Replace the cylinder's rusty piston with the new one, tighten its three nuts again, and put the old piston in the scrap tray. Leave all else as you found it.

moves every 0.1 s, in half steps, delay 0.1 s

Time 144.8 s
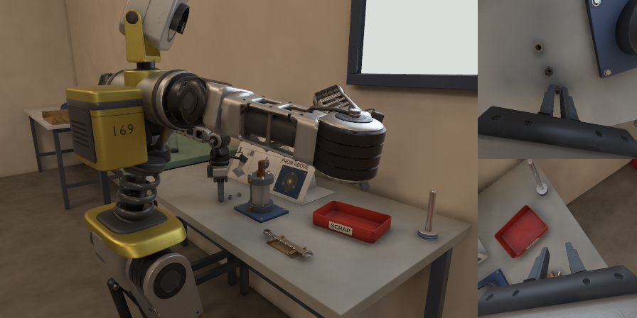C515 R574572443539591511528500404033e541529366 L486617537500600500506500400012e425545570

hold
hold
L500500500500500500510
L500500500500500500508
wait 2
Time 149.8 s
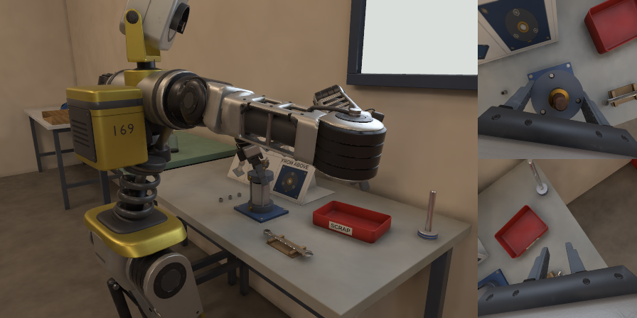C515 R574572443539591511528500404033e541529366 L521591515534594505514500401083e451540563

L500436500
L498430501e505458509
L495432507
L489442513
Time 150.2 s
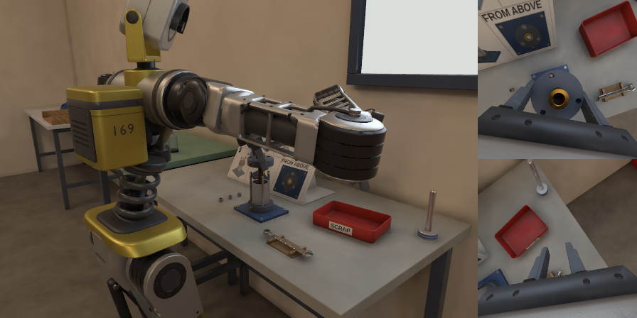C515 R574572443539591511528500404033e541529366 L521578515534594505514500401083e452533564

Re498514501 L489464510
Re497530504
Re497536506
R496500505500498500500 L490494515
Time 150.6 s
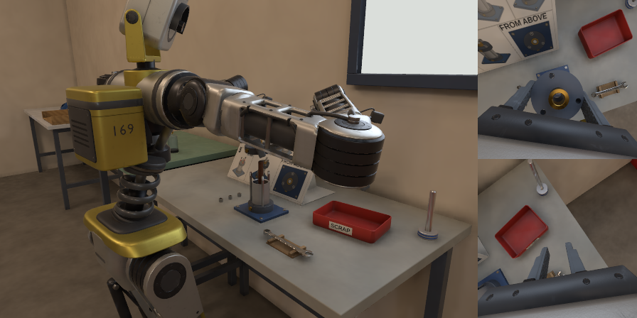C515 R574572443539591511528500404033e541533366 L519570517534594505514500401083e451529565

R487500514498494501500e509502509 L468484537
R476500528497488504500e517520525 L453484556
R468500542497484504500e522540538 L448492561
R463500554497480504500e526556559 L447500562
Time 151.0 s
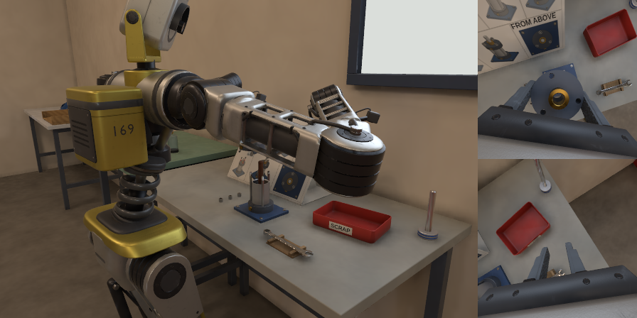C515 R572572445538592512531499405033e543536369 L515568522534594505514500401083e442528569

R453498570497474504500e533558575 L440502570
R441496585496468505500e543538590 L433502578
R432496590496464505500e543518595 L430502582
R427496588497464504500e539506592 L432502581
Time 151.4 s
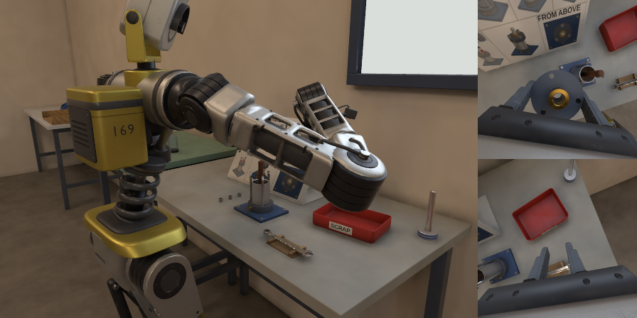C515 R561572461532593516550498413033e550547385 L501568539534594505514500401083e422527574

R424498583499464503500e534494591 L439502573
R423498581499464503500e529488593 L448502559
R424498583500464504500e518498599 L462500543500500500500
R427498586500462504500e510498601 L476498528
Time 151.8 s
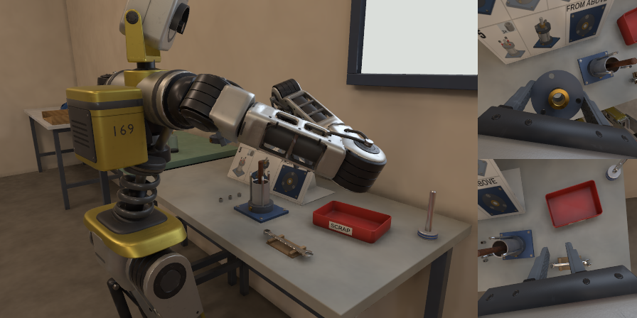C515 R545571479525594522571498430033e558547405 L487569555534594505514500401083e400526574

R430498586502462504500e509476595 L489498513
R430498586501464502500e509462590
R435502582503466501500e497476585
R442506575503470501500
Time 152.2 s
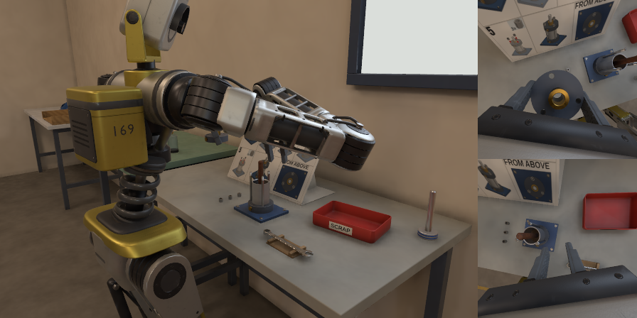C515 R529571498516595528588499452033e560542427 L484569558534594505514500401083e396525573

R458518563503478501500
R473532548503484501500
R488542533
R500546522
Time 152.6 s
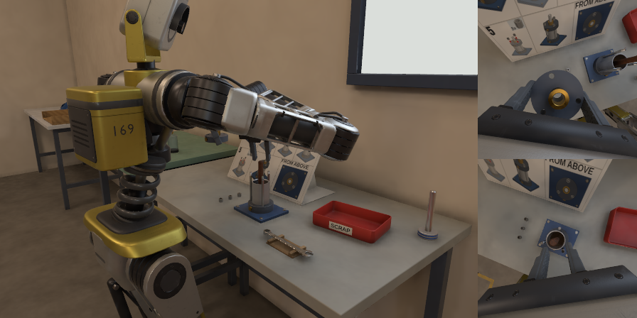C515 R520574511511594531595499467033e557543440 L484569558534594505514500401083e396525573

R503540514
R503532510
R504520507
R501510502
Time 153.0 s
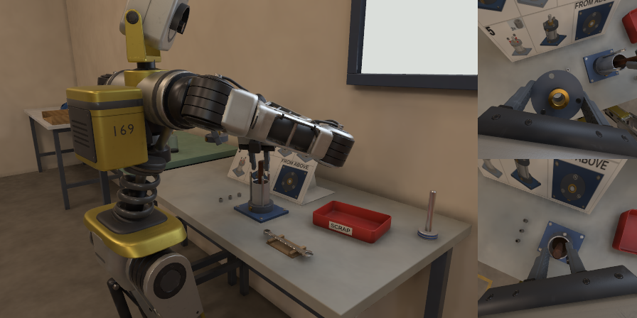C515 R520583516510594532595500469033e555547441 L484569558534594505514500401083e396525573

R500504500
hold
hold
hold
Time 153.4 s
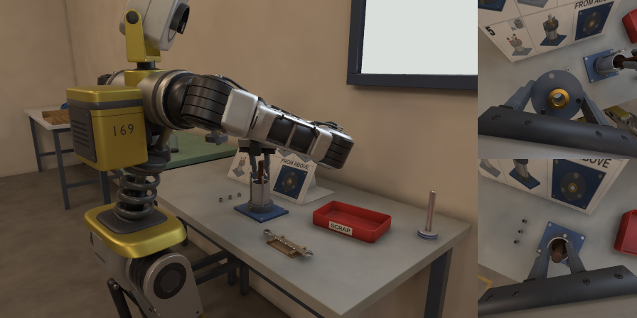C515 R520585516510594532595500469033e555548441 L484569558534594505514500401083e396525573

R500498500500498500468
hold
hold
R500500500
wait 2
R500496500
R500490500
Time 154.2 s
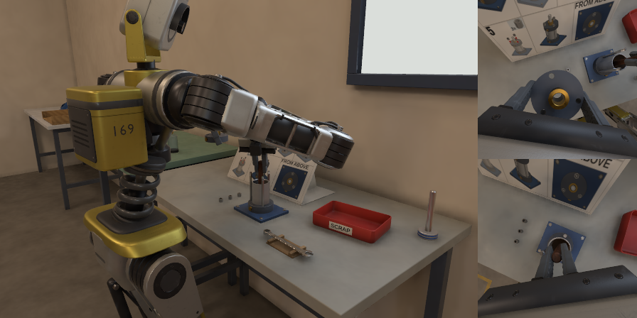C515 R520585516510594532596500470016e555548440 L484569558534594505514500401083e396525573

R500476500
R500464500
R498448501
R498436501
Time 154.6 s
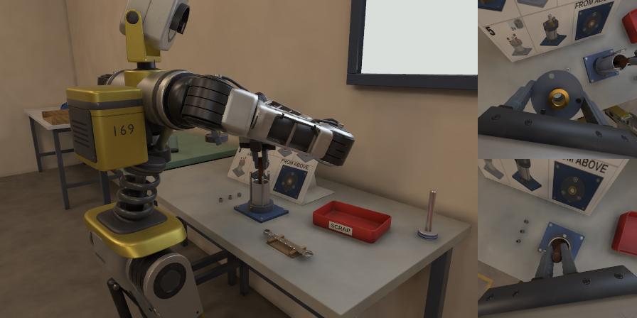C515 R520581516510594532595500470016e555546441 L484569558534594505514500401083e396525573

R499428498
R501424497
R509428495502504499500e514444504
R520440492500506500500e518442491
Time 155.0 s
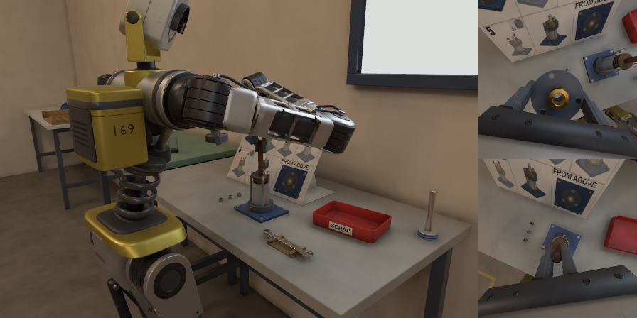C515 R520566516510594532595500470016e556539445 L484569558534594505514500401083e396525573

R540462481498510501500
R558484472498516501500
R575506463500522500500
R588520456500526500500
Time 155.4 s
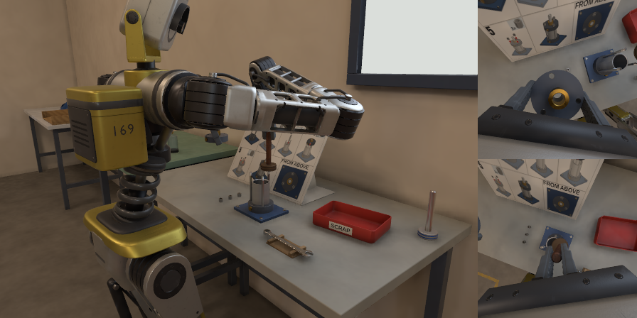C515 R528558512512595530593500463016e560531440 L484569558534594505514500401083e396525573

R593526453498526501500
R593526453498526501500
R593526453499528498500
R593526453499528498500
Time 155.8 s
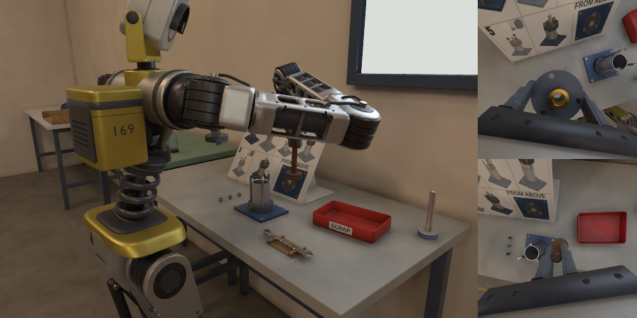C515 R548563503517595527584501446016e563533424 L484569558534594505514500401083e396525573

R593526453500528500500
R594526455502526499500
R588528456501524497500
R579530461501524497500
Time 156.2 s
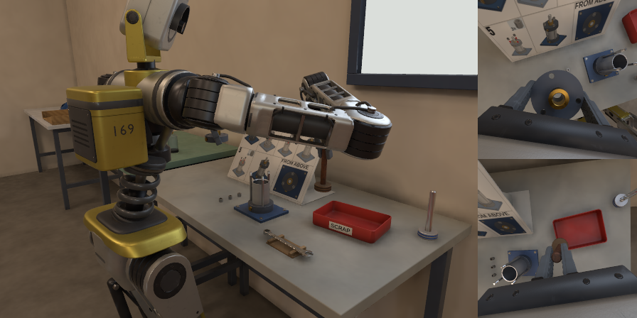C515 R566568494522595523572500431016e562534410 L484569558534594505514500401083e396525573

R562530467502520499500
R548528475500516500500
R530520484499512498500
R518514491
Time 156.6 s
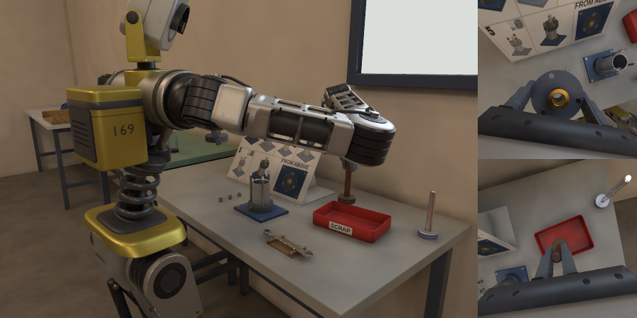C515 R583576486526594520559500420016e561535404 L484569558534594505514500401083e396525573

R507506496502502499500
hold
hold
hold
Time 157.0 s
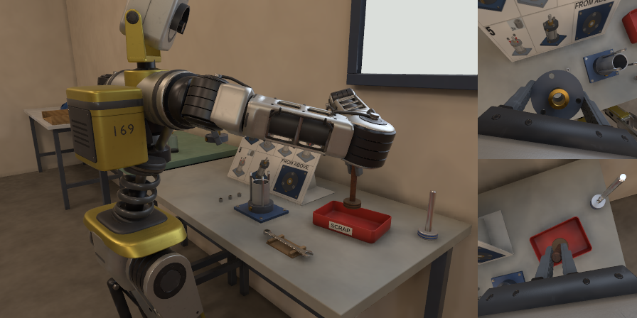C515 R585578484528594519557500418016e560536403 L484569558534594505514500401083e396525573

hold
hold
R498496501
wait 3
R500506500
R500514500
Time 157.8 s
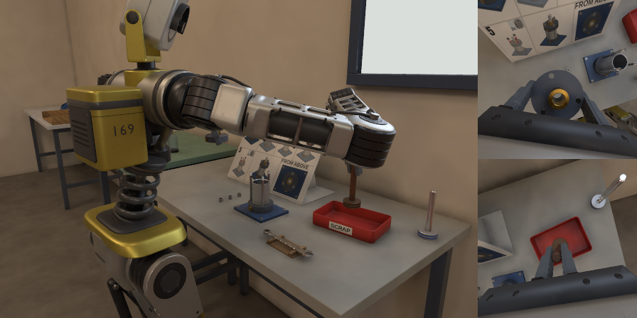C515 R585578485528594519557500418016e560536403 L484569558534594505514500401083e396525573

R500528500
R501540502
R501546502
R501546502
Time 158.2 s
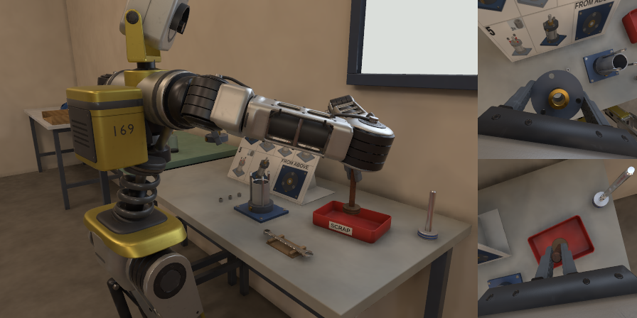C515 R585584485528594519557500418016e560538403 L484569558534594505514500401083e396525573

R500538500
R500526500
R500514500
R499508498
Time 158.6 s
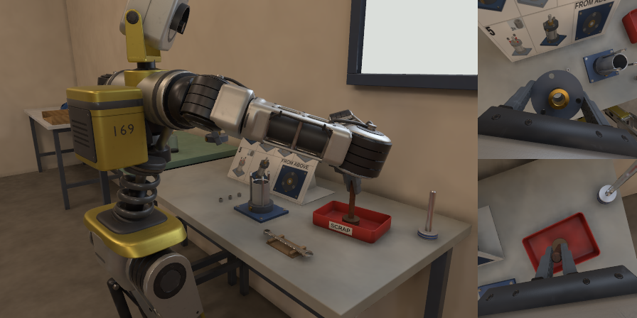C515 R586592485528594520557500418016e559541403 L484569558534594505514500401083e396525573

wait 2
R500498500
hold
R500500500500500500517
hold
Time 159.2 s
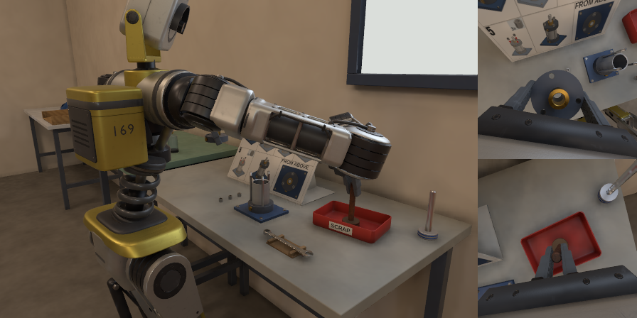C515 R586594485528594519557500418016e559542403 L484569558534594505514500401083e396525573

hold
hold
R497498499
R496490497
R494480497
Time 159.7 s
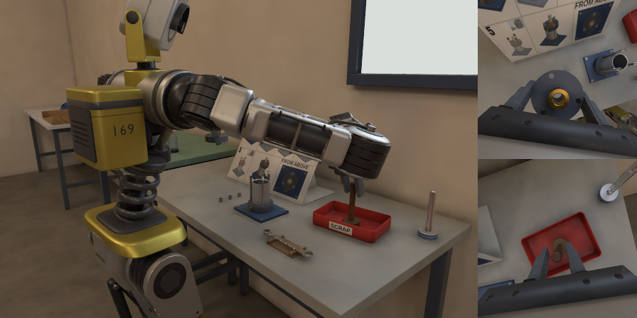C515 R585593485528594519557500418033e559542403 L484569558534594505514500401083e396525573

R492468493
R492458489
R493450486500502500500
R505454484500504500500
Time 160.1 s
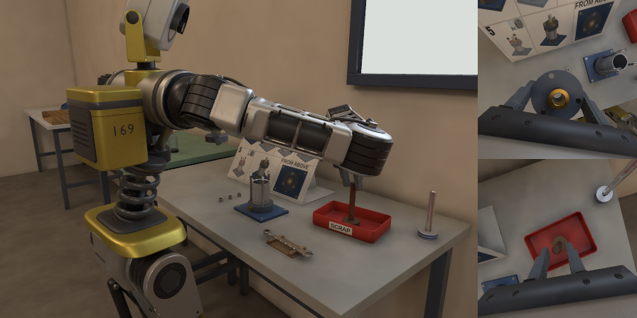C515 R584587484528594520557500418033e559539401 L484569558534594505514500401083e396525573

R527464479499506498500
R550480474501510497500
R572492469503514496500
R586498466502516495500
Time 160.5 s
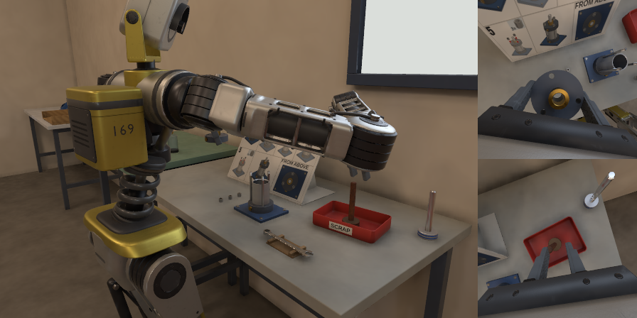C515 R589579479530594518553500415033e559536399 L484569558534594505514500401083e396525573

R592502465502516495500
R594504464503516494500
R594504464503516494500
R586504466503514494500
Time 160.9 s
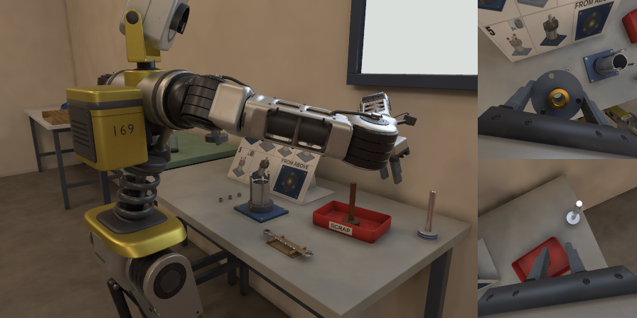C515 R609579472535592516542500409033e559535398 L484569558534594505514500401083e396525573

R574504473502512495500
R555502480502510495500
R536500488503506496500
R520500492501504497500
